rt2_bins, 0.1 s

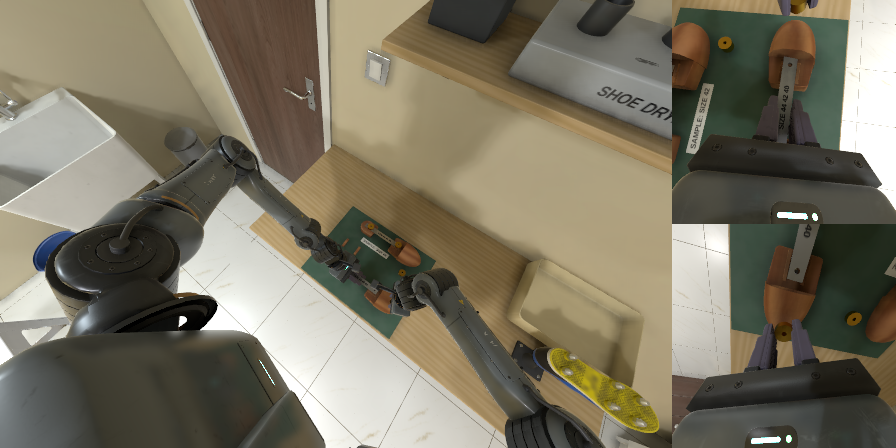R 398 -24 93, 0 0 -100, 80 60 0, 24. L 365 112 65, 27 -60 -75, -96 -21 -17, 19. Base. Camera 198 46 903, 26 32 -91, 77 -64 0

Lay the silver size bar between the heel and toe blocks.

0 128 128 128 128 128 128 255 128 128 126 128 128 128 255 128 128 128
